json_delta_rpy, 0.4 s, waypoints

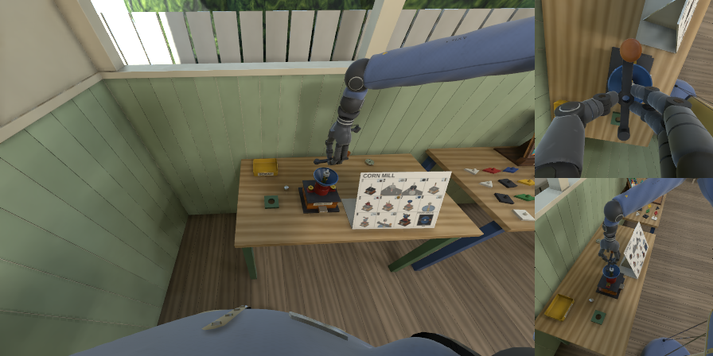R 788 -223 1066, 0 1 -100, -95 -30 0, 16, tips 0 -19 176, 15 19 178, -15 19 178. Base. Camera 134 2 1614, 67 8 -74, 11 -99 0

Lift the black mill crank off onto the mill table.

{"arm": {"position": {"x": 86.3, "y": -19.7, "z": -29.4}, "rotation": {"roll": 1.9, "pitch": 0.9, "yaw": 35.2}, "grip": 0.01, "thumb": {"thumb_x": 0.0, "thumb_y": 22.2, "thumb_z": -10.0}, "index": {"index_x": 0.0, "index_y": -17.9, "index_z": -6.8}, "middle": {"middle_x": 0.0, "middle_y": -18.0, "middle_z": -6.8}}}
